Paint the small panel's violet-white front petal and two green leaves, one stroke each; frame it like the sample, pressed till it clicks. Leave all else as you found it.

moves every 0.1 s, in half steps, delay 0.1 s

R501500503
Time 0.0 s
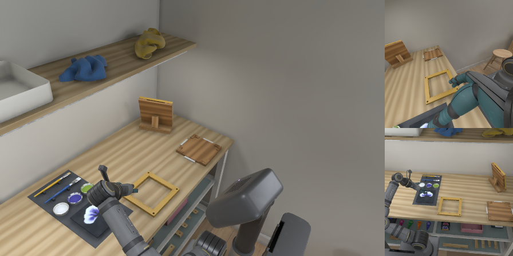C536 R448706431458566563591529530081t513490603i518589604m503590605e498703346

R501496503
R501486503e500486500
R501470503e500470500
R501454503e500454500
R501440503e499444502
R499432502e498438504
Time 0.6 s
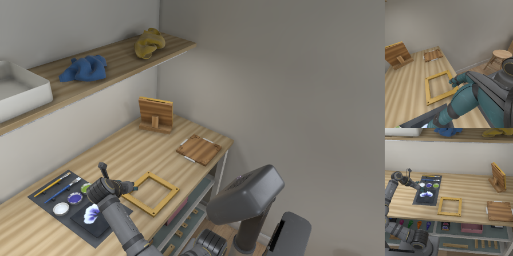C536 R448702431458566563591529530081t513490603i518589604m503590605e498699346

R501434503e498438504
R501440503e499442502
R501446503e500446500
R499446502e500446500
R499444502e500444500
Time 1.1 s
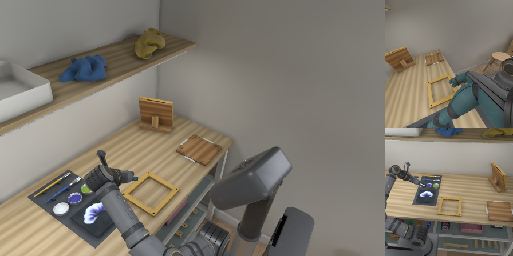C536 R448689431458566563591529530081t513490603i518589604m503590605e498687347

R501442503e500442500
R501444503e500444500
R501446503e500446500
R501448503e500448500
R501454503e501450498
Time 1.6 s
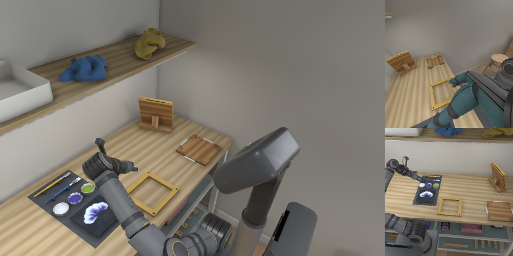C536 R448677431458566563591529530081t513490603i518589604m503590605e498675347

R501464503e500456496
Re500472496
R498490504
hold
hold
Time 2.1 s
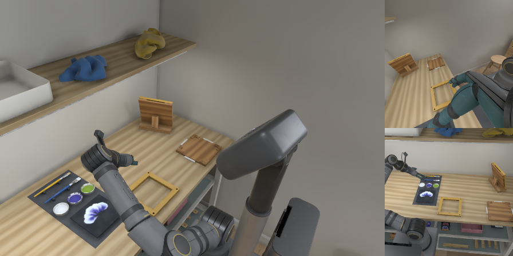C536 R448671430458566563591529530081t513490603i518589604m503590605e498667346

R501498503
hold
hold
B500498500
B501492500
B502483500
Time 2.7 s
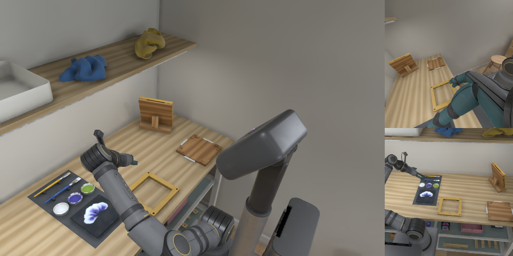C536 R448671431458566563591529530081t513490603i518589604m503590605e498667346

B503473501
B504464501
B505455501
B506447501
B507440501
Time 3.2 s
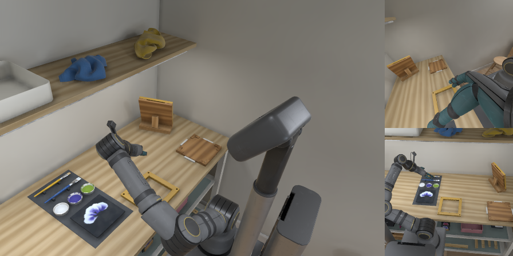C536 R455671446458566563591529530081t513490603i518589604m503590605e504667359

B508435501
B508431501
B508428501
B508426501
B508426502
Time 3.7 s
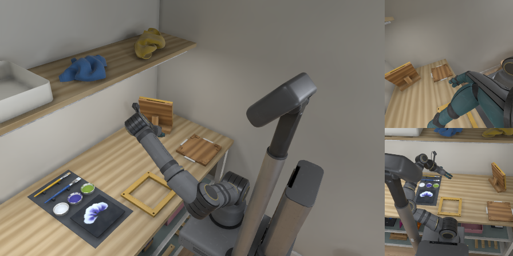C536 R470671477458566563591529531081t513490603i518589604m503590605e519667389

B508427502
B508430501
B508434501
B507440501
B506446501
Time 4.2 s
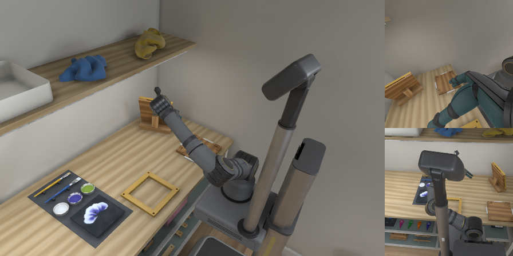C536 R485671509457566562590529531081t513490603i518589604m503590605e535667422

B505453501
B505462501
B504471501
B502481500
B501491500
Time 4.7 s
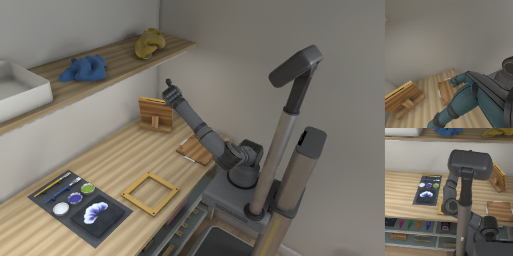C536 R493671527457566562590529531081t513490603i518589604m503590605e544667442

hold
hold
hold
hold
R505500512495496502500
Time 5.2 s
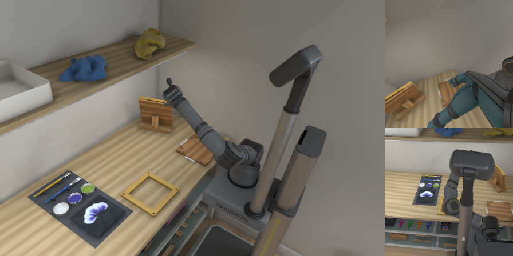C536 R494671528457566562590529531081t513490603i518589604m503590605e545667444

R509500518491490505500
R516498535482478509500
R524498547476468513500
R532498562469456518500
R537502574467450522500
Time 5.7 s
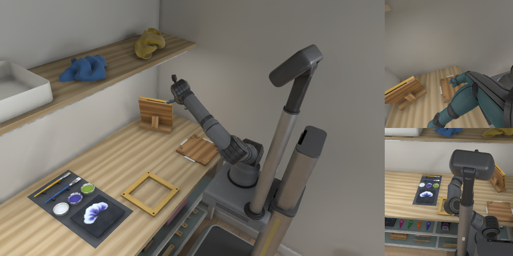C536 R496671533447569549584537539081t513490603i518589604m503590605e549662446

R538504581468446529500
R538510585471446533500
R539514590474448534500
R537520594476452535500
R532526598479458534500
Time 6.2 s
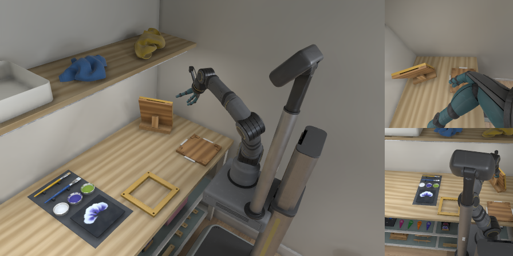C536 R503672548422562509555562555081t513490603i518589604m503590605e563644459

R527532600481464531500
R523540604481472526500
R518546609481478520500
R514554613481484511500
R509560618483490503500
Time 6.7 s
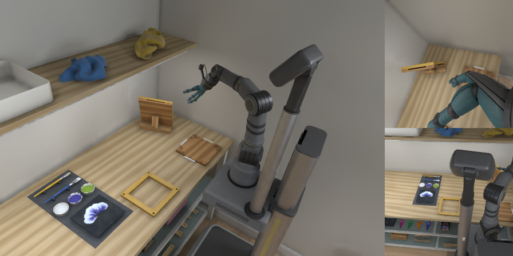C536 R507679568413545481529579554081t513490603i518589604m503590605e574634486

R507566619483496494500
R504570620485502486500
R505572618489508477500
R505570614493514470500
R506562607498518463500
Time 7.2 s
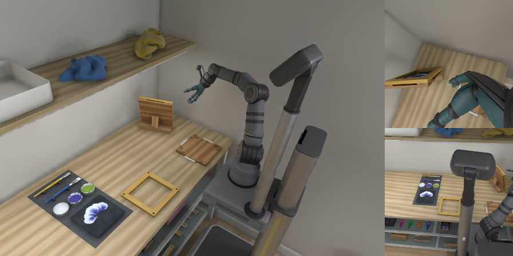C536 R509692592416549474534582546081t513490603i518589604m503590605e580641520

R506552598501522461500
R505538585506524461500
R503526571507526463500
R502514550507522472500
R501506534505516480500
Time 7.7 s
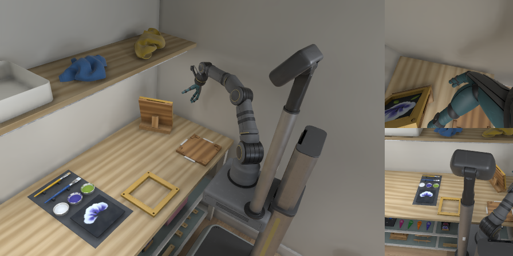C536 R510702611429569487560569540081t513490603i518589604m503590605e569655536

R500502518505508489500
R500500509503504495500
R499498502
hold
hold
hold
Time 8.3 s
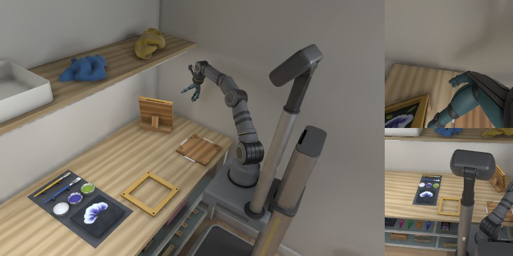C536 R510703615433574492567564538081t513490603i518589604m503590605e564659539

B500504500
R500500500 B500511500
B500520500
B500528500
B500536499
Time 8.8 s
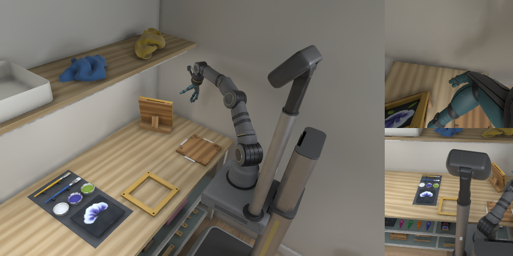C536 R508703611433574492567564538081t513490603i518589604m503590605e562659535

B500543499
B500550499
B500557499
B500562499
B500567499
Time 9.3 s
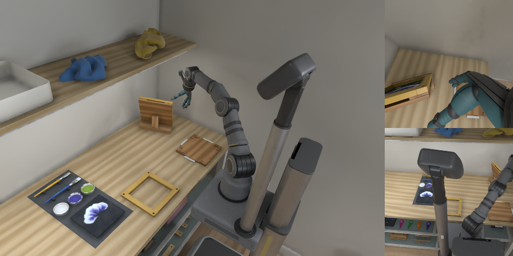C536 R495703590433574492567564537081t513490603i518589604m503590605e550659516

B500570499
B500574499
B500576499
B500577499
B500577499
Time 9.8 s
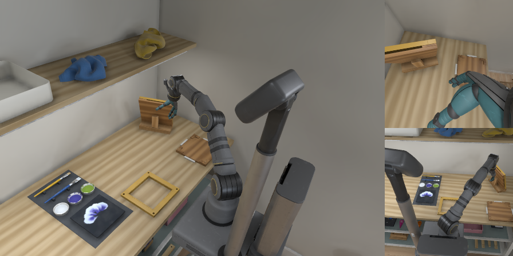C536 R476703559433574493567564537081t513490603i518589604m503590605e532659486

B500576499
B500574499
B500572499
B500568499
B500564499
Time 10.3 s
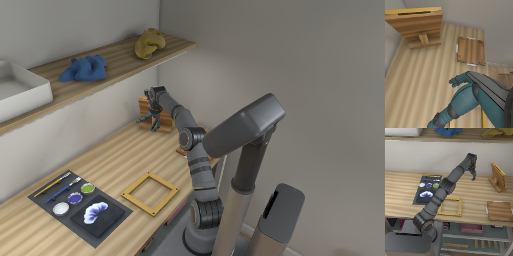C536 R457703527433574493567564537081t513490603i518589604m503590605e512659454

B500558499
B500553499
B500546500
B500539500
B500531500
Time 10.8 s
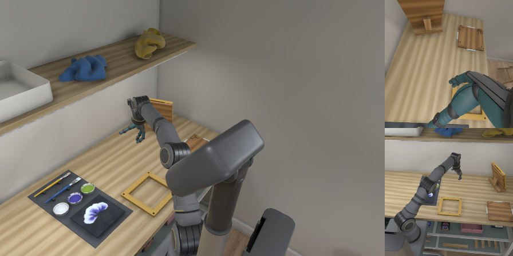C536 R442703504433574493567564537081t513490603i518589604m503590605e497659429

B500523499
B500514499
hold
hold
hold
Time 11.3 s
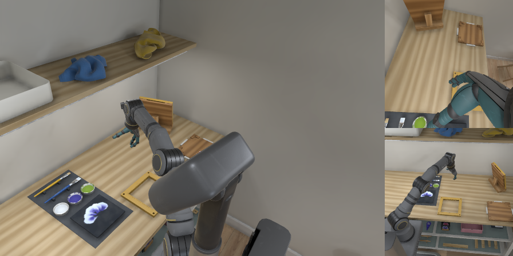C536 R438703497433574493567564537081t513490603i518589604m503590605e491659420

R495504497502496501500t500505501i500495501m500494500 B500501500
R486508491504490500500t500511501i500489501m500489500
R476516486510478503500i500488501m500488500
R465524481514470503500t500513500i500488500m500488500
R454532475518460504500t500512500i500489500m500488500
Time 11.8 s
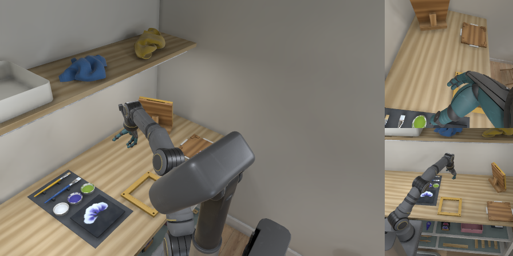C536 R436705496433574491564563543066t513500605i518578606m503579605e492658419

R446538469522454504500t500512500i500489500m500488500
R441542467526448506500t500513500i500489500m500488500
R439544466530448508500t500512500i500489500m500488500
R439544466533448509500t500510500i500495500m500493500
R437542465536448509500t500503500i500494500m500495500
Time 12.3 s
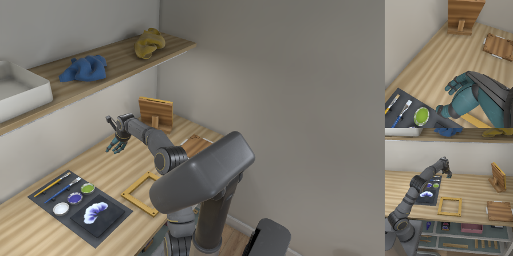C536 R425713489435574481542555572032t513517605i518561606m503561605e493654416

R437542465539450508500t500503500i500496500m500497500
R438542463539450506500t500503499i500495499m500498499
R438544463542450505500t501517495i500488497m500494498
R438544463547450505500t500503499i500497499m500499499
R437542465549452504500t501511497i500493498m500496499
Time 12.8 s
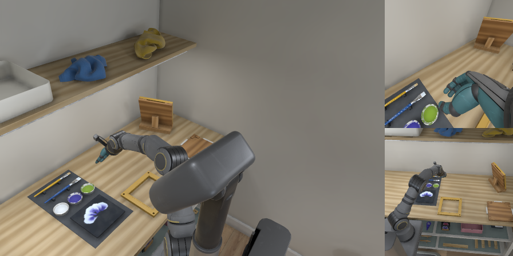C536 R412722481439577479508532594013t513528603i518552604m504555604e493652414

R438542463553452501500t500493502i500506501m500502501
R440542464554454499500
R441542462555454498500
R442540463553454497500i500503501
R442538463554454495500
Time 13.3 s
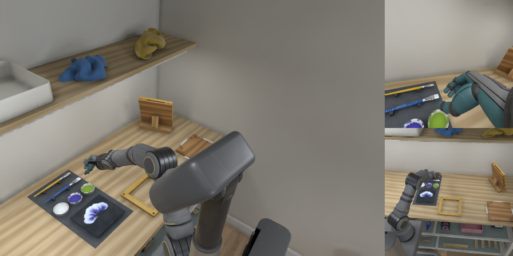C536 R400732474444582489475496597020t513523604i518556605m504557605e485653412

R443536466555454491500
R445536467558456490500
R446536469558458490500
R447538472557458488500
R443544479552462485500e434552475
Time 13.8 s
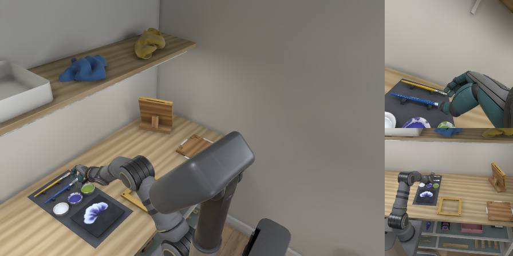C536 R388740467450586506445463575021t513523604i518557605m504557605e468658403

R444550488547468485500
R446554496538476485500
R454550504530484488500
R467540508520492490500
R476530508514496494500
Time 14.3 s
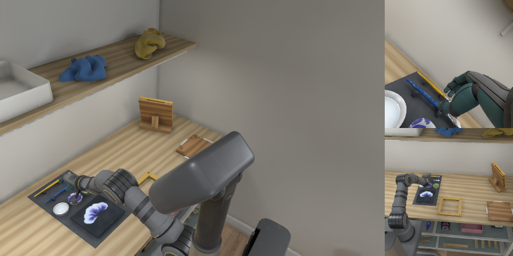C536 R377750466456587523428451549022t513523604i518557605m504557605e457670400

R488516507
hold
R499502502
hold
hold
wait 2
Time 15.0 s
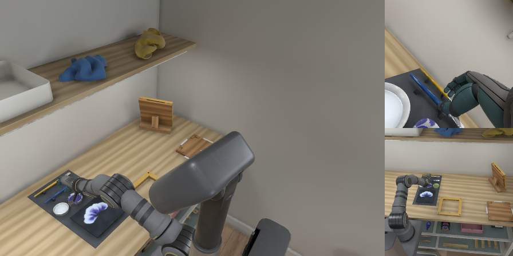C536 R375753467457587527427450546022t513523604i518557605m504557605e454675399

R502498501
R503498504
hold
R501498503
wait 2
R497504501
R495510502
R490518502
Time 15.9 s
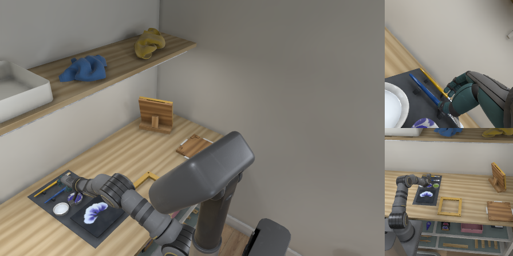C536 R375753467457586527427450546022t513523604i518557605m504557605e454675400

R485524504
R485526504
R487524505
R491518505
R496510505
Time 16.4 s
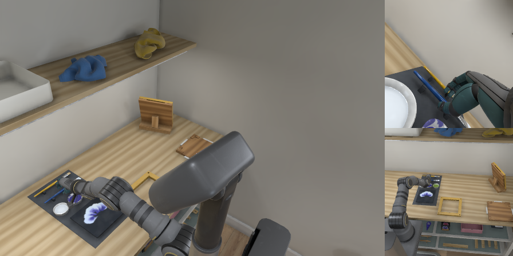C536 R372758467458587526426450546022t513523604i518557605m504557605e452680401

R498504504
hold
hold
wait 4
Rt500508500i500491500m500491500
hold
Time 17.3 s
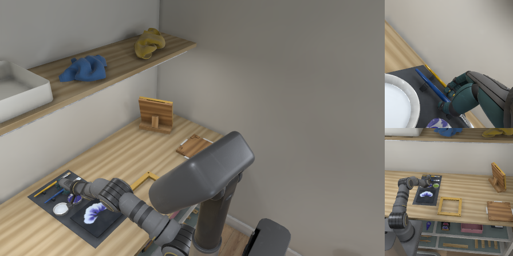C536 R372759468457587527427450546022t513523604i518557605m504557605e452682401

hold
hold
Rt500504500i500497500m500498500
Rt500506500i500496499m500497500
Rt500508500i500495499m500496500
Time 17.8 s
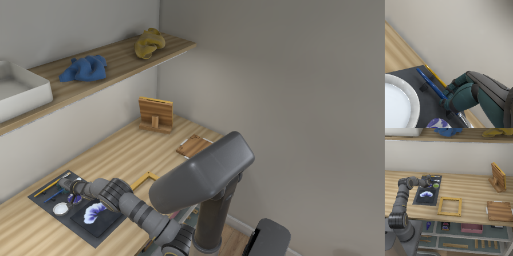C536 R372759468457587527427450546008t513529605i518549606m503549605e452682401

Rt500509498i499495498m500496499
Rt500510497i499495498m500496498
Rt500511495i499495497m500496497
hold
hold
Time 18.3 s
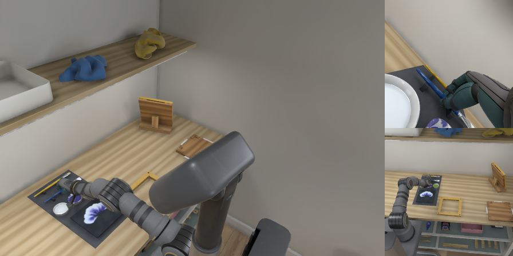C536 R372759468457587527427450546006t513530605i517548605m503548606e452682401

hold
hold
R500494500
R500488500499500502500
R504478495
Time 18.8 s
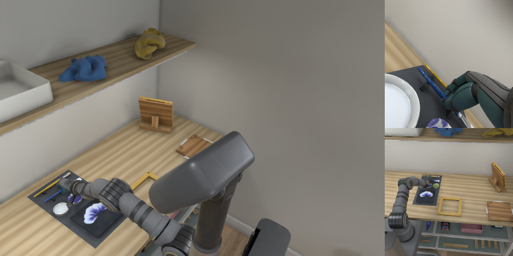C536 R372759468457587527427450546006t513530605i517548605m503548605e452682401

R511470487496500503500
R524462469492500503500
R540464450488500503500
R555468429484498506500
R567472413480498508500
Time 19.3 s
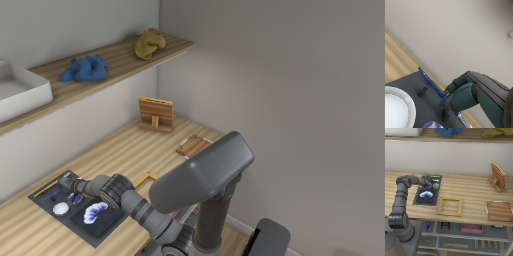C536 R375753464456587524427450548006t513530604i517548605m503548605e454674399

R575476401478496509500
R578478395476496508500
R579480396474496507500e544430468
R578482395474496507500
R579482396473496509500
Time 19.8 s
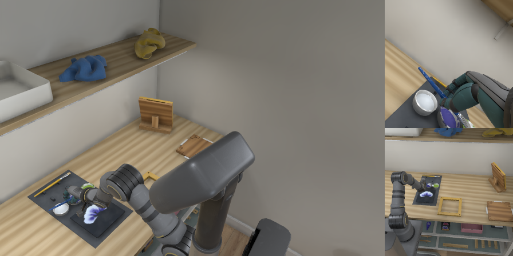C536 R390748444451586510429454553006t513530604i517548605m503548605e462657393

R578482395475496510500
R573482404478498509500
R563484415481498506500
R549488435484498506500
R533492454488498503500
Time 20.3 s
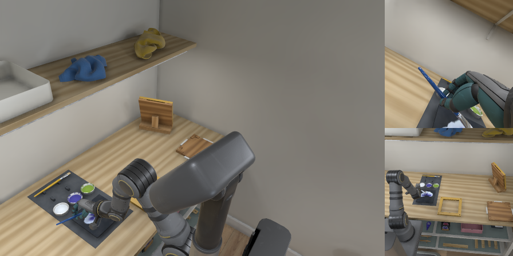C536 R405745423445584495431459559006t513530604i517548605m503548605e472647388

R519496476
hold
R504500497
hold
hold
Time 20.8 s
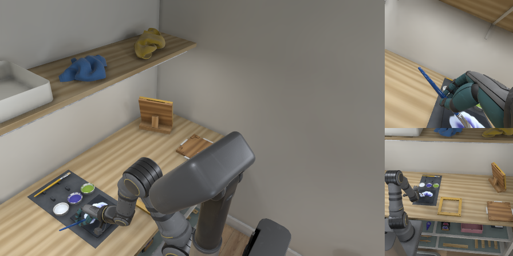C536 R410744417445583490431461561006t513530604i517548605m503548605e475644386

hold
R499502502500498500500
R497506501
R494514499498494499500
R493520496496494498500
R491524496497492496500
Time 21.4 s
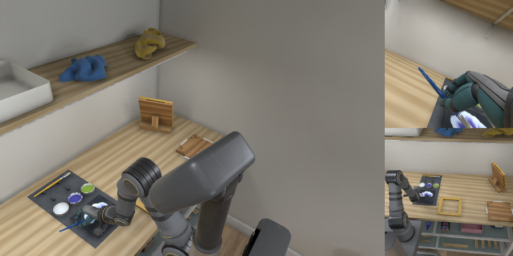C536 R409745417445583489430461560006t513530604i517548605m503548605e474645387

R491524496497492496500
R495522497497488496500
R503520499497486496500
R513514506499480497500
R524510510501474498500
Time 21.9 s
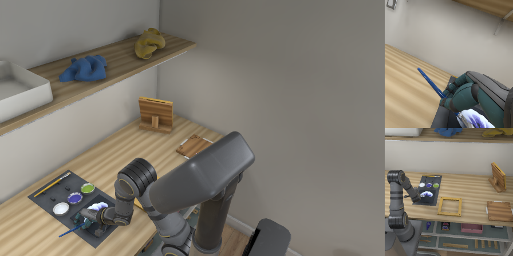C536 R409750416448584483424464555006t513530604i517548605m503548605e471648390

R531506513503470499500
R536504513504468497500
R539504512504468497500
R540504513504466497500
R540504513504464500500
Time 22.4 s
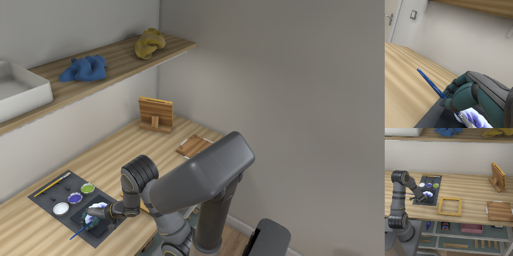C536 R415751418454585475414465537006t513530604i517548605m503548605e472650395

R538504514504462500500
R537504516504460500500
R536502518504458500500
R536504518503456499500
R536502518503458499500e491524522
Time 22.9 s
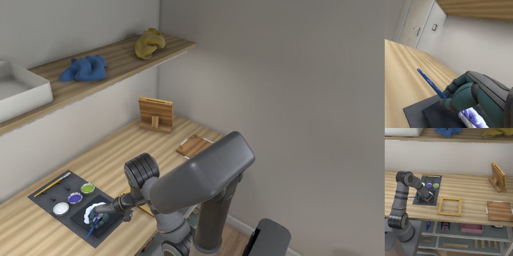C536 R423752421462586466407464510005t513530604i517548605m503548605e472653401

R529502514503464499500
R522502509503474499500
R508500502500490500500
R497500496500506500500
R485498490498524499500
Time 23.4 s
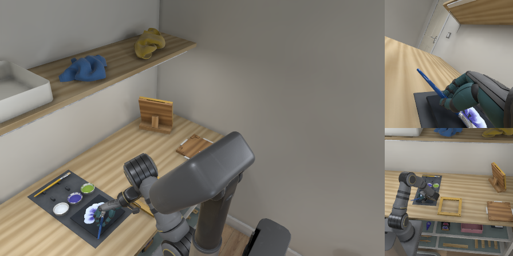C536 R428752423470587461407464491005t513530604i517548605m503548605e471657405

R477498484498536499500
R471496482497544501500
R468496480497546501500
R464496482497548501500
R463498484496548500500
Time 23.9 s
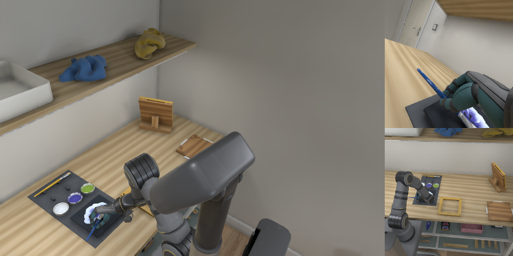C536 R422752419459586470409464519005t513530604i517548605m503548605e473651399

R464498487496546500500
R462498491497546501500
R461496492497546501500
R460498496497546501500
R461498499497544501500
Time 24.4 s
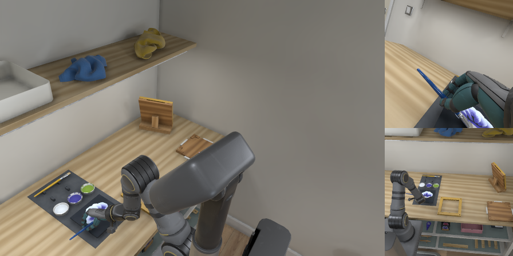C536 R415751417452585481419464546005t513530604i517548605m503548605e472649394

R461498503500544500500
R461498508500546500500
R462500510500546500500
R463500513500546500500
R463500516500546500500
